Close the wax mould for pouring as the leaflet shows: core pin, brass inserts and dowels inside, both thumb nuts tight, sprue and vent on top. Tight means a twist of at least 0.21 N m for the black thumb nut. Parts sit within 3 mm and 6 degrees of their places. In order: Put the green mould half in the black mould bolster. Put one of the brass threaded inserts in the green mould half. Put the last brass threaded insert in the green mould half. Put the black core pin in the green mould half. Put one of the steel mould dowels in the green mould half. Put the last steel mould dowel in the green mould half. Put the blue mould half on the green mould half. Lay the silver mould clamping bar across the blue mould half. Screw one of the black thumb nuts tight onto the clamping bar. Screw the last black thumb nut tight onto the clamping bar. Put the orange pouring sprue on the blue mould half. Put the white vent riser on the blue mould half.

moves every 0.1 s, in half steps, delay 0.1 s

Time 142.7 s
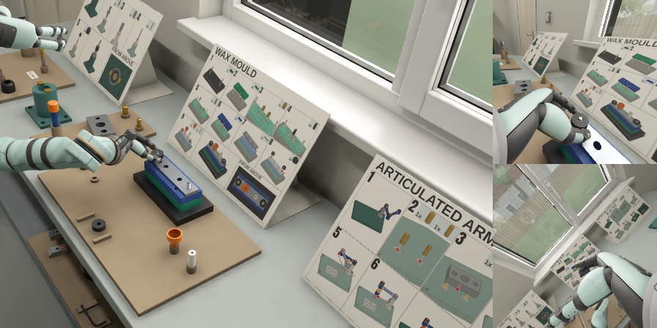C536 R425583444491518598592540501081t513490603i518589604m503590605e443566339 L463685505579557523528500404016t513481605i512442606m505463562e367681489

L498498498500502500500t500492498i501510497
L498498500500514500500t502480494i504523492m500500498e485498515
L496496504500528500500t503469487i506534485m500500497e468494528
L496496504500534500500t504466485i507536482e462490533
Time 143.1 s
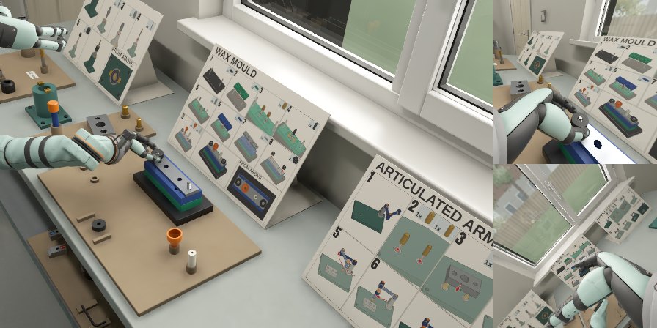C536 R425583444491518598592540501081t513490603i518589604m503590605e443566339 L463685505580558515518500402013t513479605i514444605m505463560e363680492

L498496504500536500500m500500497e461486537
L498496504500536498500t503466484
L498496502500536498500t503465484m500500497
L498496502500536500500
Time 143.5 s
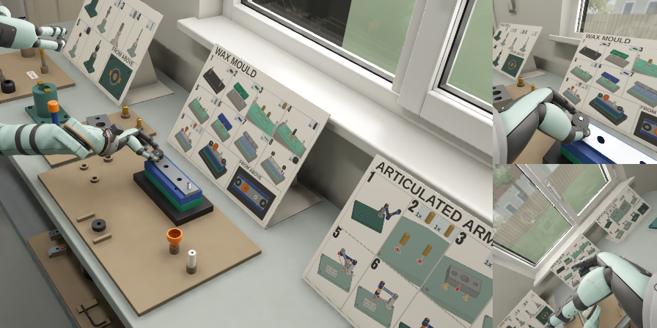C536 R425583444491518598592540501081t513490603i518589604m503590605e443566339 L464685506582557496495500400013t514479605i512445605m505463558e357678498

L498496502500534500500
L498494500498522500500m500500498
hold
L498494498500502500500
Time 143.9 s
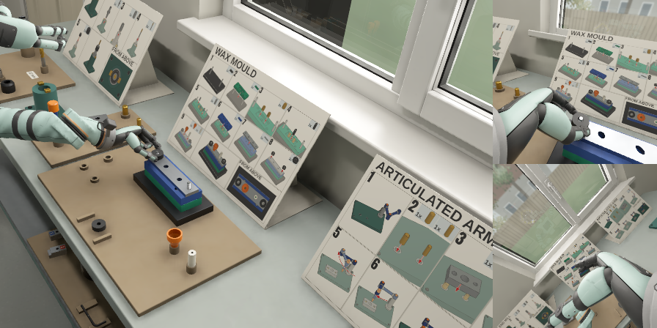C536 R425583445491518598592540501081t513490603i518589604m503590605e443566339 L464685506579557480476500403013t514479605i512445605m505463555e351671508

Lt502465484m500499498
hold
hold
L498496500500514500500
L500496500500528500500e487456543
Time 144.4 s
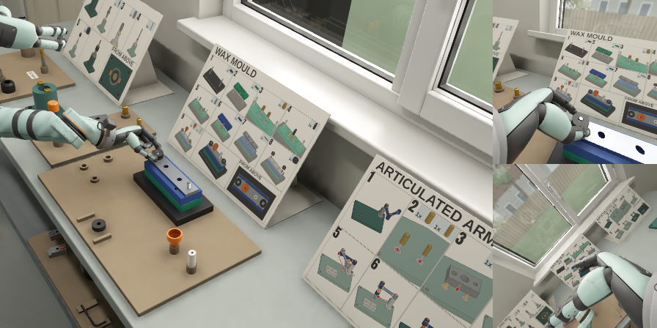C536 R425583444491518598592540501081t513490603i518589604m503590605e443566339 L464685506579558480476500403013t514479605i512445605m505462553e351671508

L500496502500532500500
L500496502498534500500
L500496502498534500500
L500496502500530500500
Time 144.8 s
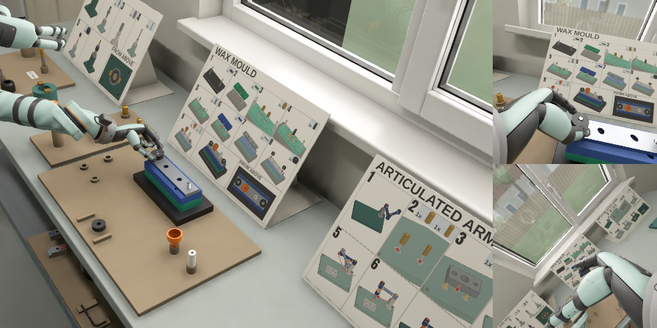C536 R425583445491518598592540501081t513490603i518589604m503590605e443566339 L464685506572557461452500412013t514479605i512445605m505462553e349658519

L498494500500518500500
hold
hold
L498496498500502500500
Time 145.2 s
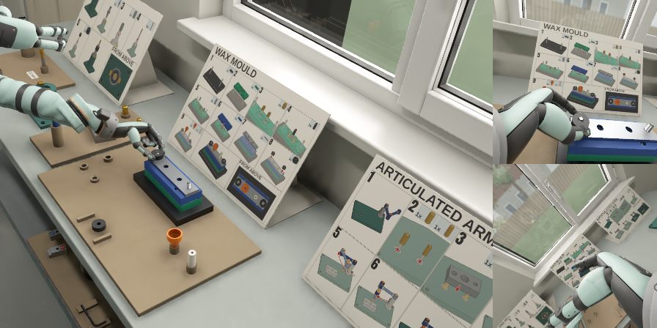C536 R425583444491518598592540501081t513490603i518589604m503590605e443566339 L464685506568557454443500418013t514480605i512445605m505462553e348655521

hold
Lt501465484i507533483
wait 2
Le500508496
Le496538476
L498494498e493562457
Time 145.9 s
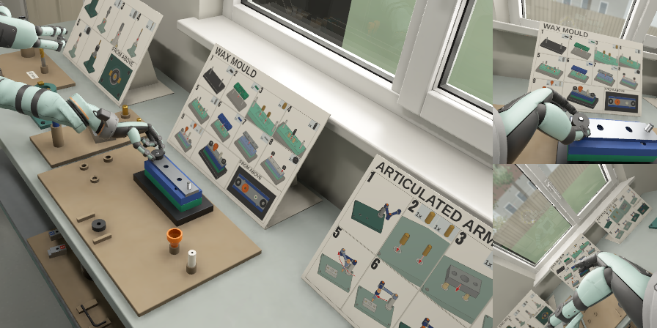C536 R425583444491518598592540501081t513490603i518589604m503590605e443566339 L464685506568557454443500418013t514480605i513445605m505462553e348659519

Le496570446
Le503572436
Le509570426
Lt500464484e518566417
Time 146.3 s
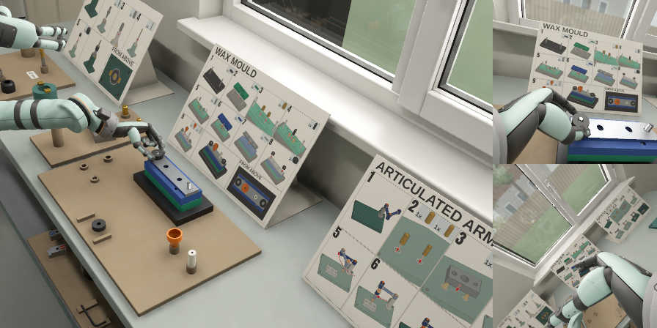C536 R425583444491518598592540501081t513490603i518589604m503590605e443566339 L464685506567557453443500418013t514480605i513445605m505462553e348674505

Le527558410
Le528544422
hold
hold
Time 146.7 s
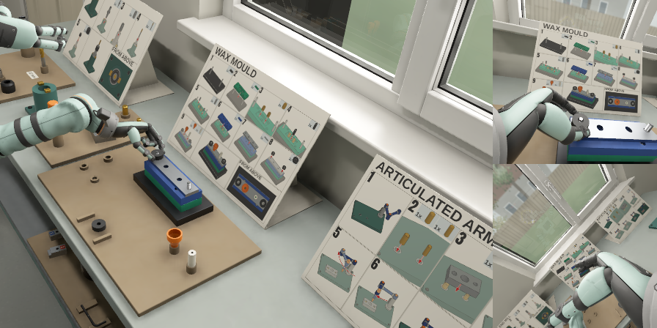C536 R425583444491518598592540501081t513490603i518589604m503590605e442566339 L464685506567557453443500418013t513480605i512445605m505462553e352683491

hold
L498496500500514500500
L500496500500524500500
L500496500500528500500
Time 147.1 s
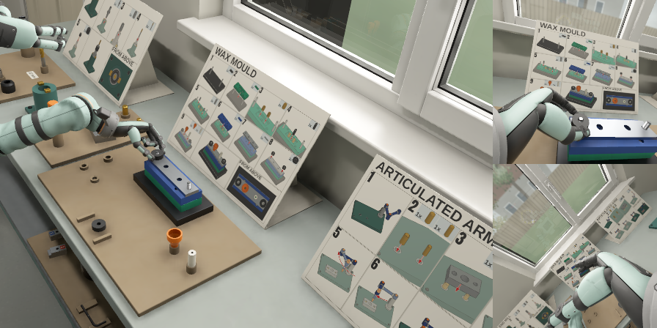C536 R425583444491518598592540501081t513490603i518589604m503590605e443566339 L464685506564557449438500421013t513480605i513445605m505462553e352683492

L500496500500530500500e503470544
L500496500500528500500
L500496500500526500500
L500494500500518500500
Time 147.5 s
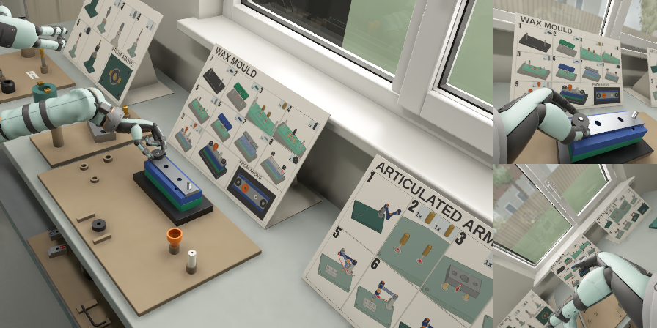C536 R425583444491518598592540501081t513490603i518589604m503590605e443566339 L464685506552557437423500437013t514480605i513445605m505462553e353676502

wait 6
L496494498
Lt499464483i506533483
hold
hold
